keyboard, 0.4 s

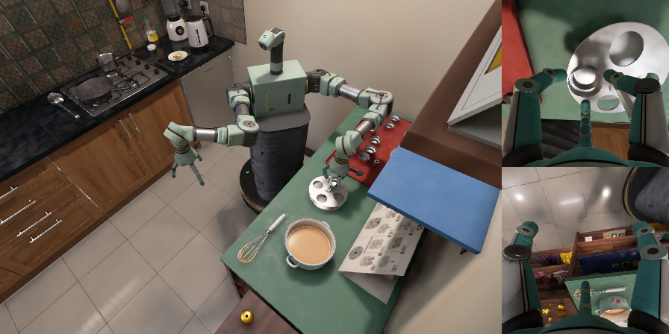R -321 881 708, 0 100 0, 98 0 18, 142, tips 0 -82 147, 71 41 147, -71 41 147. L 336 1000 720, 0 100 0, -11 0 -99, 63, tips 0 40 146, 34 -20 147, -34 -19 147. Base. Camera 1069, -5 77 63, 100 6 0

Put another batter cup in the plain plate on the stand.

L> r72 w1 z2 thumb 0 1 0 index 1 -1 0 middle -2 -1 0
